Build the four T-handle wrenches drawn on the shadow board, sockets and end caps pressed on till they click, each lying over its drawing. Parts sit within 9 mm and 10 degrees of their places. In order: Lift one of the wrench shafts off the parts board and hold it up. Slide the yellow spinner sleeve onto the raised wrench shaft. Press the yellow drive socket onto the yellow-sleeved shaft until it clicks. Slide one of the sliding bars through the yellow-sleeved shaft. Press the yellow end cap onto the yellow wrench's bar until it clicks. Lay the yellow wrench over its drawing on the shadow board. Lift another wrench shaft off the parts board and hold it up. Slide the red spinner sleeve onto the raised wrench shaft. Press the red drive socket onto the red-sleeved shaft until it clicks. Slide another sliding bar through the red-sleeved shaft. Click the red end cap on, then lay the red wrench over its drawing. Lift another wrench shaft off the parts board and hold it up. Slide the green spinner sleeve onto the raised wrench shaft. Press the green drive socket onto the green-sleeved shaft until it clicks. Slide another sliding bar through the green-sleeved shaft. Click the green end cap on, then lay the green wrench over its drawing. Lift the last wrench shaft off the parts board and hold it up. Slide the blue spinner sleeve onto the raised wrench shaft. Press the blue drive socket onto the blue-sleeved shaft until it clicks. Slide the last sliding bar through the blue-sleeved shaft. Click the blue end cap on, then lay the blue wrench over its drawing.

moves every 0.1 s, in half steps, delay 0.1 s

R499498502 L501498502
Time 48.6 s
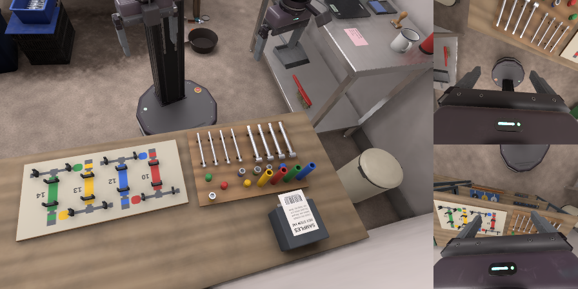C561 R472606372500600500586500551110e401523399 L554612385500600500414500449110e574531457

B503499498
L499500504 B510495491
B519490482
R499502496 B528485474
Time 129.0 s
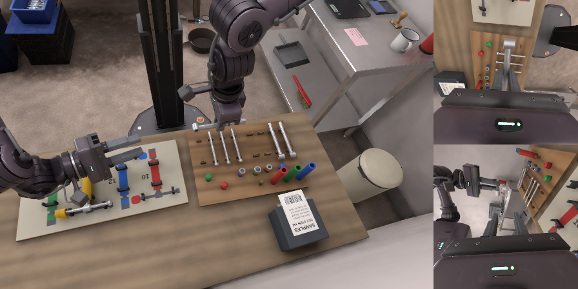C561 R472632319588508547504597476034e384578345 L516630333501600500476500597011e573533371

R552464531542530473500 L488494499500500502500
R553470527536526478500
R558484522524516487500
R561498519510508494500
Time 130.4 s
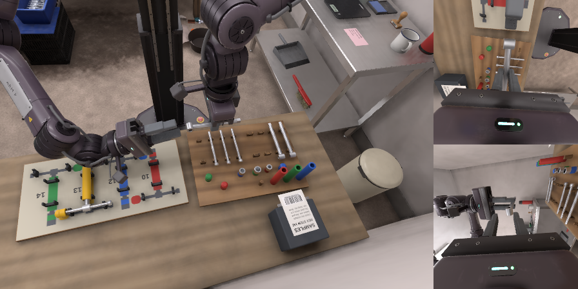C561 R492626327595478524521598505034e384602368 L514630332500600500476500597011e571532369

hold
R501500502
hold
L500498502
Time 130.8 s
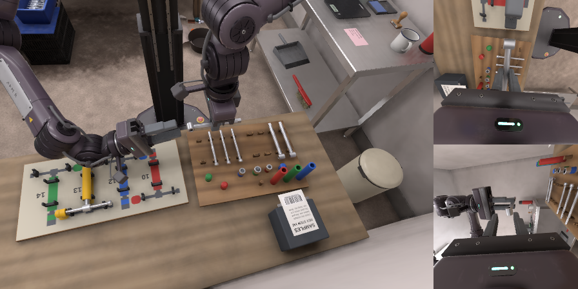C561 R493626327595478524521598505034e384602368 L514630332500600500476500597011e571532370

R509498504
R525498508
R533500510500500502500
R533500510
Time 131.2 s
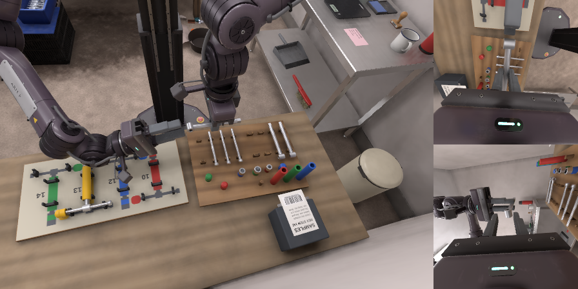C561 R495626327595478524521598505034e385603368 L514629332500600500476500597011e571532370

R527498509
R519498507
R513498505500502500466
R507498504
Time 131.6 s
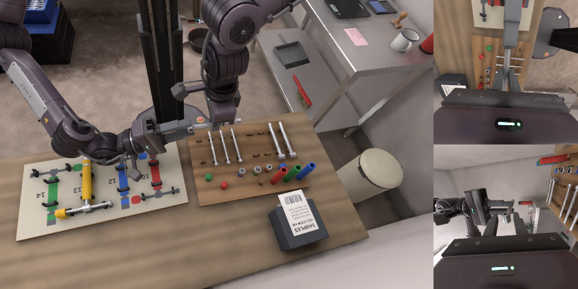C561 R501626329595479524521598505034e388605367 L514630332500600500476500597011e571532370

R503498505500500500500
hold
hold
hold
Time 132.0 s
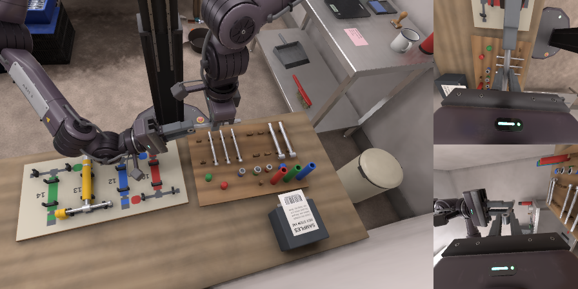C561 R502626329595479523521598505017e389605368 L514630332500600500476500597011e571532370

hold
hold
L501498502500500500512
hold
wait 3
